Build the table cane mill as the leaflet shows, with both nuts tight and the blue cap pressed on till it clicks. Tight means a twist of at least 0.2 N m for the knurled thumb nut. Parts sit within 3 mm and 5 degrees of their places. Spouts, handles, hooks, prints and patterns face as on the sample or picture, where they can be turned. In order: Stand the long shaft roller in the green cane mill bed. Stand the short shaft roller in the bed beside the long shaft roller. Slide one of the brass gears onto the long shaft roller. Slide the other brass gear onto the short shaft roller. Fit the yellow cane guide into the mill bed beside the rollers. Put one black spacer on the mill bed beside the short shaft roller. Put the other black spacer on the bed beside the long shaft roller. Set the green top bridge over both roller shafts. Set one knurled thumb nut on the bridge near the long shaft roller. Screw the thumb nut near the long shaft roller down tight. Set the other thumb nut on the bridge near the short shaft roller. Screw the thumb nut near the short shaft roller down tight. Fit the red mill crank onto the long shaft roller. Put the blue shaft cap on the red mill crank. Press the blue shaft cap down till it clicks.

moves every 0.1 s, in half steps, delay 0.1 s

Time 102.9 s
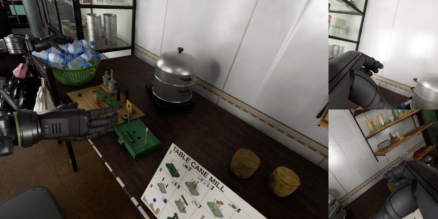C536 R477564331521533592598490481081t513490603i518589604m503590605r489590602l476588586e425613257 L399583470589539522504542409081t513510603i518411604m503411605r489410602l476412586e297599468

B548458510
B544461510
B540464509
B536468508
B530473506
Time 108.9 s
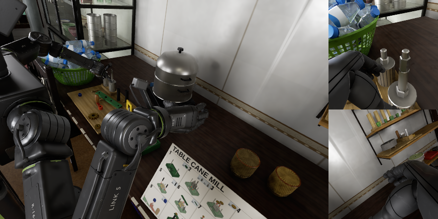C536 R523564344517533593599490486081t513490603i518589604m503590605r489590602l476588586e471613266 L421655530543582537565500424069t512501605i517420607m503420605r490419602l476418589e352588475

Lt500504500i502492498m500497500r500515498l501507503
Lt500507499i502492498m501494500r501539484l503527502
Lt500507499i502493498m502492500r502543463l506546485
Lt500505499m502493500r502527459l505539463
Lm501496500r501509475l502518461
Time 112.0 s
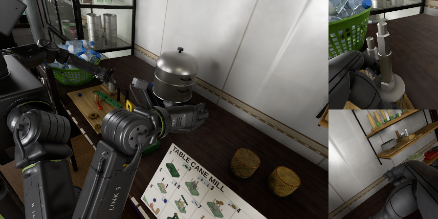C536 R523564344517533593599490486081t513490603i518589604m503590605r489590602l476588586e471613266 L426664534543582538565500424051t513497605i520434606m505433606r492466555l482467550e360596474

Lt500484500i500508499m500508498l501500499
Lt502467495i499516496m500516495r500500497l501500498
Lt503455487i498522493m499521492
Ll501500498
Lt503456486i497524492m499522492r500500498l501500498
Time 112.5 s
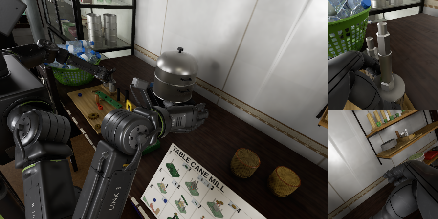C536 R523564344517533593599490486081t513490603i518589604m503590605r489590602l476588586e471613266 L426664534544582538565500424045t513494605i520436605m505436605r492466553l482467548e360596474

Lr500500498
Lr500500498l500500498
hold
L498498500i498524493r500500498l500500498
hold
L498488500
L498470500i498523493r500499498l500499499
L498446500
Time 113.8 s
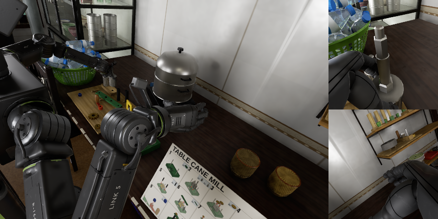C536 R523564344517533593598490486081t513490603i518589604m503590605r489590602l476588586e471613266 L431647530546582535560501420044t509493605i519437605m504436605r492465548l482466543e357587475

L593440424500540498500e526474498
L595444422500540498500e536480498
L595446420500540498500e536476496
L593450418500542500500e544480495
L589454414500542500500e542478493
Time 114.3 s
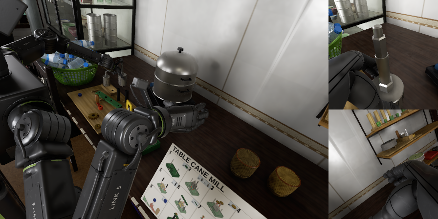C536 R523564344517533593599490486081t513490603i518589604m503590605r489590602l476588586e470613266 L452636513554582520533501406045t511494605i519437605m504436605r491465547l482465543e364581474

L584460406500544498500e540484493
L580468399500544498500e542484491
L573476393500544498500e540490491
L565488388500544500500e536496492
L557498384500544500500e536500492
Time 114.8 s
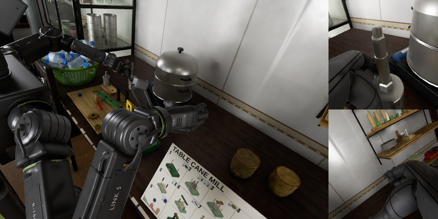C536 R523564344517533593599490486081t513490603i518589604m503590605r489590602l476588586e470613266 L471630491557582501501501400045t511494605i519437605m504436605r491465547l482465543e373579472

L548508381500544498500e534504492
L540516379498542498500e537506490
L534524378498540498500e537512490
L526528376498538500500t507456486r500499500e537520490
L522532376500538500500e541524487
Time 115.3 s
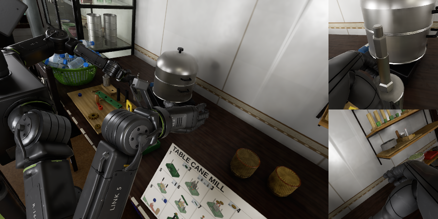C536 R523564344516533593599490486081t513490603i518589604m503590605r489590602l476588586e471613266 L482633466555582484471501404045t511494605i519437605m504436605r491465547l482465543e379580470

L518536377500538500500e541522485
L518536377500538498500e543524483
L518538377498538500500e549526479
L518542381498536500500e551530477
L517550389500532500500e550538473
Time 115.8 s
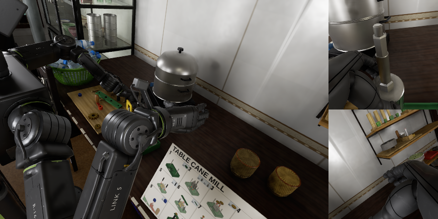C536 R523564344517533593599490486081t513490603i518589604m503590605r489590602l476588586e471613266 L487643435547582468443501418044t513494605i519437605m504436605r491464547l482465543e391587466

L511556415500526498500e541546475
R496498500 L505556450e525544482
L497546482e509536491
L494524498e504520496
Le502508498
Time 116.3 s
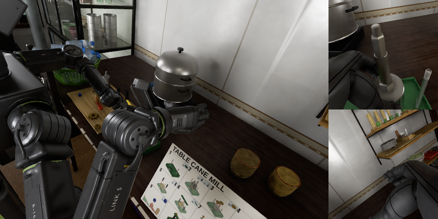C536 R523564344517533593599490486081t513490603i518589604m503590605r489590602l476588586e471613266 L489656421543582461432501427044t513494605i519437605m504436605r491464547l482465543e396596462

hold
hold
hold
hold
hold
L496492502
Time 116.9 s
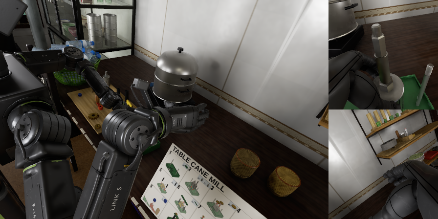C536 R523564344517533593599490486081t513490603i518589604m503590605r489590602l476588586e470613266 L489656421543582461432501427044t513494605i519437605m504436605r491464547l482465543e396596462

hold
L494492502
Lt504456487i498524493m501521492
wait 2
L498494500
L498498500500500502500
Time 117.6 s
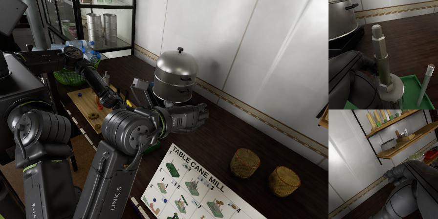C536 R523564344517533593599490486081t513490603i518589604m503590605r489590602l476588586e470613266 L489656421543582461432501427044t512493605i520437605m505436605r491464547l482465543e396596462

L500502500502498504500
L500504500504498504500
L502506500504498504500
L500506500
L498508500
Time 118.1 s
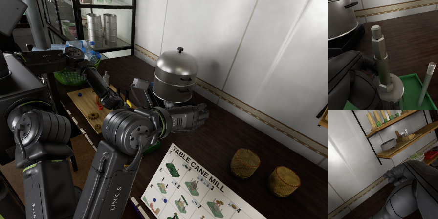C536 R523564344517533593599490486081t513490603i518589604m503590605r489590602l476588586e470613266 L490658421541583463433501426044t511493605i520437606m505436605r491464547l482465543e398596461

L498508500
L496508500t507456486
L496506498
L496506498e508498495
L496506500e508498495
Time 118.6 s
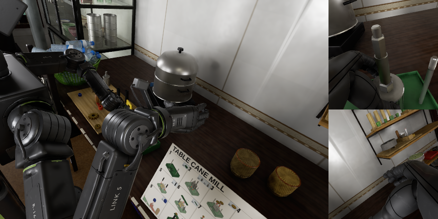C536 R523564344517533593599490486081t513490603i518589604m503590605r489590602l476588586e471613266 L490661421541584464433501426044t512494605i520437606m505436605r491464547l482465543e399598460

L496506500e506504496
L496504502
L496506500
L496504500
hold
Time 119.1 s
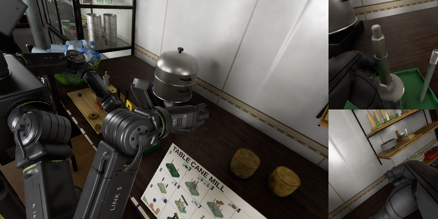C536 R523564344517533593599490486081t513490603i518589604m503590605r489590602l476588586e471613266 L490664421541584464433501426044t512494605i520437606m505436605r491464547l482465543e399599460

hold
L496494500
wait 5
L496498498t503470494i498516496m500515495
Lt500493500i499504499m500504499
Lt500501500i500499500m500499500
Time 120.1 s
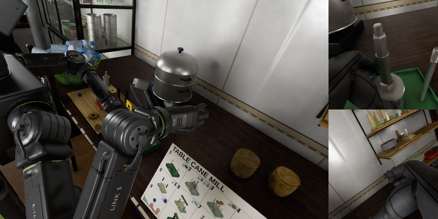C536 R523564344517533593599490486081t513490603i518589604m503590605r489590602l476588586e471613266 L490664421541584464433501426046t514494605i520436606m505436605r491464547l482465543e399600460

Lt500501500i500499500m500499500
Lt500501500i500499500m500499500
Lt500502500i500498500m500498500
Lt500504500i500494500m500494500r500500501l500500501
Lt500505500i500489500m500488500r500503503l500501504
Lt499502500i500492500m500492500r500501504
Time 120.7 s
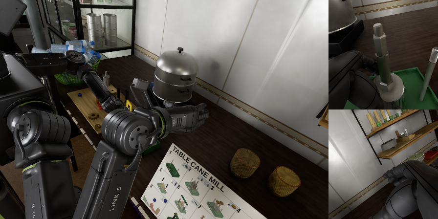C536 R523564344517533593599490486081t513490603i518589604m503590605r489590602l476588586e471613266 L490664421541584464433501426057t513499605i520430606m505430605r491464548l482465543e399600460

Lt499499500r500502504
Lt499497500r500500505l501502503
L498498500m500501500l501501503
hold
Lt500499500r500500501
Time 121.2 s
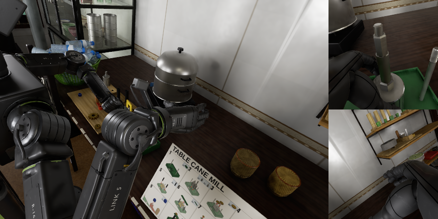C536 R523564344517533593599490486081t513490603i518589604m503590605r489590602l476588586e471613266 L490664421541584464433501426061t512498605i520424606m505424606r491466555l482467549e399600460

Lr500500501l500500501
hold
L494492502
L487476511
L475452520t500503500i500497500m500497500
L460424533e458438533
L449406545502500500500
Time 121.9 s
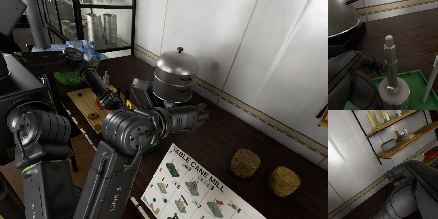C536 R523564344516533593599490486081t513490603i518589604m503590605r489590602l476588586e471613266 L487657424541584464433501426066t512500605i520422606m505422606r491466555l482468550e395594463

L438404562502498500500
L431416579502494500500e414430536
L426438593504492500500
L425458605506490500500
L425476611506488500500e395478523
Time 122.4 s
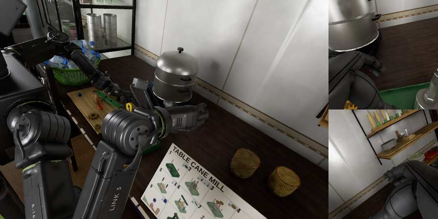C536 R523564344516533593599490486081t513490603i518589604m503590605r489590602l476588586e471613266 L474641440543584467436503423067t512501605i520421606m505421606r491466555l482468550e380582470

L427488615506486498500e399488517
L427496615506486498500e404494510
L429500617508486499500e410498506
L429502617508486501500e422494499
L429502617508486503500e428496497
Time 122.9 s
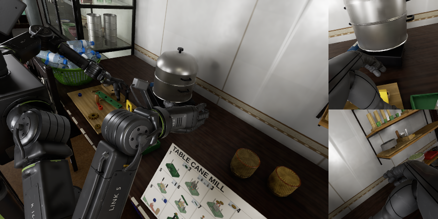C536 R523564344516533593599490486081t513490603i518589604m503590605r489590602l476588586e470613266 L457639469547585477445508417067t512501605i520421606m505421606r491466555l482468550e354579474

L429504615508486505500e437492494
L429504617509488509500e449488493
L429506617507488512500
L431506617507488516500e468496494
L431506617507488518500e474506496
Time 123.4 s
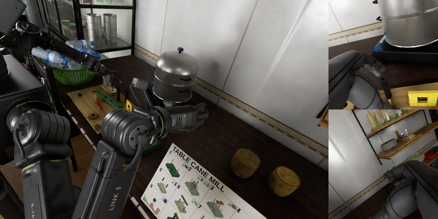C536 R523564344517533593599490486081t513490603i518589604m503590605r489590602l476588586e470613266 L442641495542589486452509413067t512501605i520421606m505421605r491466555l482468550e342577473

L433506615507490522500e482508497
L433508617508490524500e494512500
L433508615508490528500e504508502
L433510615508492530500e520502505
L433510615508492532500
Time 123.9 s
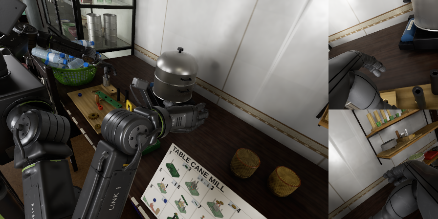C536 R523564344517533593598490486081t513490603i518589604m503590605r489590602l476588586e470613266 L427643522526596493457505410067t512501605i520421606m505421605r491466555l482468550e341579473

L435510616508492532500
L435512614508490532500
L439522610508492532500
L446534594508492528500
L466546560
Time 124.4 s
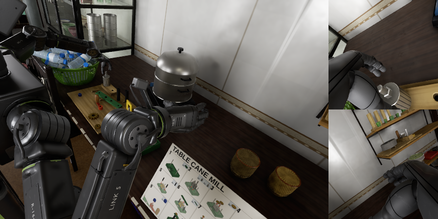C536 R523564344517533593598490486081t513490603i518589604m503590605r489590602l476588586e470613266 L413648547504600498462500407067t512501605i520421606m505421605r491466555l482468550e352583474

L484548527505498510500
L494534506
hold
hold
hold
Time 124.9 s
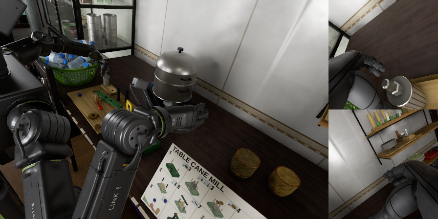C536 R523564344517533593598490486081t513490603i518589604m503590605r489590602l476588586e470613266 L411654551499600500463500407067t512501605i520421606m505421605r491466555l482468550e355587475

hold
hold
L500500498
L502500496
hold
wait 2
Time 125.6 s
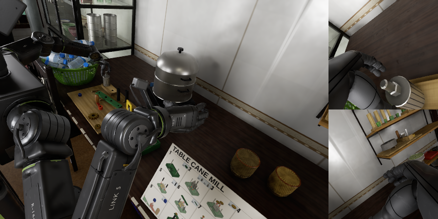C536 R523564344517533593599490486081t513490603i518589604m503590605r489590602l476588586e470613266 L411654550499600501463500407067t512501605i520421606m505421605r491466555l482468550e356587475

L498510500e510502501
L496522500500498498500
L496532500
L496534500
L498532500
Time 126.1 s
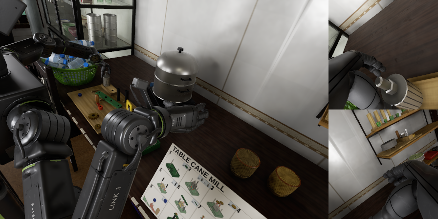C536 R523564344517533593599490486081t513490603i518589604m503590605r489590602l476588586e470613266 L411659551500600500464500407067t512501605i520421606m505421605r491466555l482468550e357590475

L500526498
L500516498
L498506498
hold
Lt500498500i500501500m500502500
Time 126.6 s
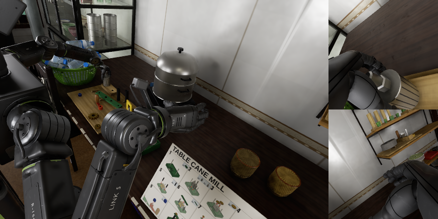C536 R523564344517533593599490486081t513490603i518589604m503590605r489590602l476588586e470613266 L411663551500600500464500407067t512501605i520421606m505421605r491466555l482468550e358592474

Lt500495500i500503500m500505500
hold
Lt500496500i500503500m500505500
Lt500496500i500503500m500505500
Lt500496500i500503500m500505500
Lt500496500i500503500m500505500
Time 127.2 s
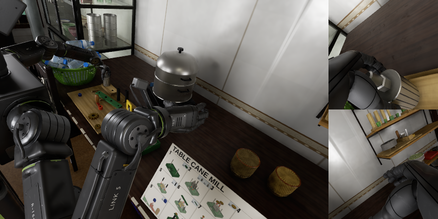C536 R523564344517533593599490486081t513490603i518589604m503590605r489590602l476588586e470613266 L411663551500600500464500407054t512494605i520426606m505429606r491466555l482468550e358592474

Lt500496500i500503500m500505500
Lt500501500i500503500m500505500
Li500504500m500503500
Li500504500m500500499
Li500504500
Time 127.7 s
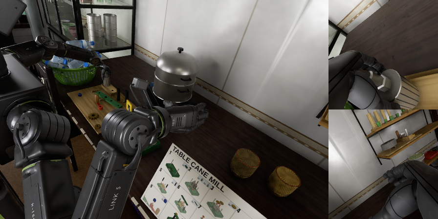C536 R523564344517533593599490486081t513490603i518589604m503590605r489590602l476588586e470613266 L411663551500600500464500407049t512494605i520431606m505433605r491466555l482468550e358592474

Lt500499500i500500499m500502500
Lt501482498i499507499m500510498r500500499l500500499
Lt503466492i499516497m500517495r500500497l501500498
Lt504456486i498522496m499522492
Ll501499498
Lt504456484i498524494m499524491r500500498l501500498
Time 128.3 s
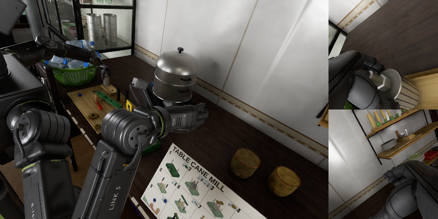C536 R523564344517533593598490486081t513490603i518589604m503590605r489590602l476588586e470613266 L411663551500600500464500407043t513490604i520432605m504436605r492466553l482467548e358592474

Lr500500498
Lr500500498l500500498
hold
Li497525494m501521492r500500498l500500498
L498496498
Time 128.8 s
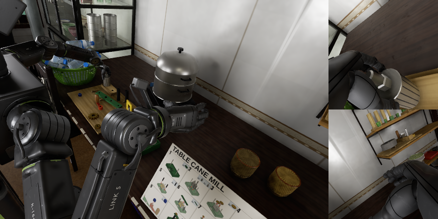C536 R523564344517533593599490486081t513490603i518589604m503590605r489590602l476588586e470613266 L411663551500600500464500407042t512490605i521433605m503437605r492466550l482467545e358592474

L498480498
L498460498m502521492r500499498l500499499
L500434498
L503412490500502498500
L518400463501508492500e458442497
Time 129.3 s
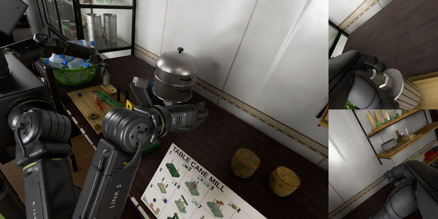C536 R523564344517534593599490486081t513490603i518589604m503590605r489590602l476588586e470613266 L411655551500600500464500407042t512490605i523433605m505437605r492465548l482466543e355587475

L534406434503514484500e441442494
L548420409505518478500e429460491
L555434396506520476500
L559440390506522476500
L561442390506524474500t507456483i494525493r500499499l500499499
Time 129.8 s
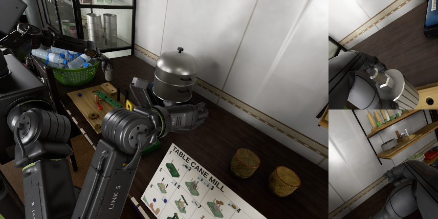C536 R523564344517533593598490486081t513490603i518589604m503590605r489590602l476588586e470613266 L421640533514599504453510412042t511490605i523433605m505437605r492465548l482466543e341579473

L561444388504524474500
L561446388504524476500
L561454388503524480500t506466482i499523493m499518493e490496497
L563468390503524484500t501487494m499510498r499499500e502498500
L563474394503524488500t497519510i502492504m501490508r500502509l501502508e510492501
